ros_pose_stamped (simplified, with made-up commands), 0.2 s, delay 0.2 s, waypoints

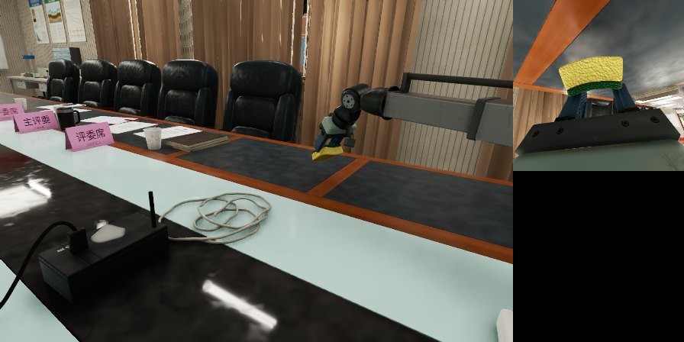R 936 410 102, 61 12 -78, -19 98 0, 43. Camera -5 790 359, 93 -15 -33, -15 -99 1
pose: {position: {x: 0.9361, y: 0.4102, z: 0.1015}, orientation: {x: -0.090, y: 0.940, z: 0.032, w: 0.328}}
gripper: {position: 0.0433}

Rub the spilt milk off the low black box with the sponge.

pose: {position: {x: 0.8663, y: 0.4817, z: 0.1215}, orientation: {x: -0.129, y: 0.937, z: 0.046, w: 0.322}}
gripper: {position: 0.0422}
